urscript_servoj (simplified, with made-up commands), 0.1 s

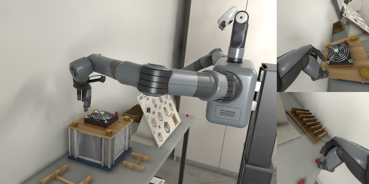R joints 42 94 -80 73 151 -26 -59, 478 -619 48, 0 0 -100, 98 18 0, 28, tips 16 25 124, 26 69 125, 6 69 125, -13 40 67. L joints 81 73 -75 90 119 -56 -35, 640 220 282, 0 0 -100, -47 88 0, 19, tips 17 -21 124, 26 -71 126, 6 -44 75, -13 -41 66. Torso joints 748. Base. Camera 61 1182 697, 32 -90 -29, -94 -35 6
right: servoj([0.7257, 1.6339, -1.3955, 1.2739, 2.6322, -0.4600, -1.0329])
right: rq_move(182)
right: set_thumb([0.016, 0.025, 0.124])
right: set_index([0.026, 0.069, 0.125])
right: set_middle([0.006, 0.069, 0.125])
right: set_ring([-0.013, 0.040, 0.067])
left: servoj([1.4200, 1.2763, -1.3132, 1.5740, 2.0835, -0.9804, -0.6022])
left: rq_move(203)
left: set_thumb([0.017, -0.021, 0.124])
left: set_index([0.026, -0.071, 0.126])
left: set_middle([0.006, -0.044, 0.075])
left: set_ring([-0.013, -0.041, 0.066])
set_torso([0.748])
set_base([0.000, 0.000, 0.0000])

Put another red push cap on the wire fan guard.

right: servoj([0.6318, 1.5861, -1.2943, 1.2342, 2.5952, -0.4599, -1.0309])
right: rq_move(183)
right: set_index([0.025, 0.069, 0.125])
right: set_ring([-0.013, 0.040, 0.066])
left: servoj([1.4219, 1.2764, -1.3126, 1.5735, 2.0841, -0.9826, -0.6012])
left: set_middle([0.006, -0.044, 0.074])
left: set_ring([-0.013, -0.041, 0.067])
set_torso([0.747])
set_base([0.000, 0.000, 0.0002])
